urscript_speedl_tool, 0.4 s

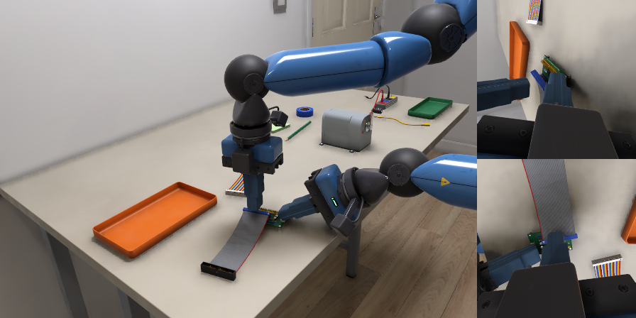R 8 364 605, 1 100 0, -89 1 45, 0. L 67 394 612, -76 52 39, 45 86 -25, 0. Camera 416, -3 42 91, 100 6 0

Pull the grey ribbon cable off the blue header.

speedl(in_tool([0.005, 0.011, 0.005, 0.00, -0.12, 0.00]), a=5) # right
rq_move(146) # right
speedl(in_tool([0.000, -0.019, -0.002, 0.00, 0.00, 0.00]), a=5) # left
rq_move(255) # left
